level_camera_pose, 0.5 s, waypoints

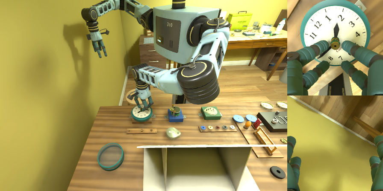R -317 327 879, 0 100 0, 49 0 -87, 112, tips 19 -66 131, 19 66 131, -19 66 131, -19 -66 131. L -32 519 532, 0 100 0, -66 0 75, 18, tips 18 17 131, 19 -17 131, -19 -17 131, -19 18 131. Base. Camera 1444, -4 64 77, 100 6 0
R421582470500600500549500413112t500500500i500500500m500500500r500500500 L492630383500600500434500575018t500500500i500500500m500500500r500500500 B500500500

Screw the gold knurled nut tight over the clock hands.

L486630384500600500410500456018m500501500
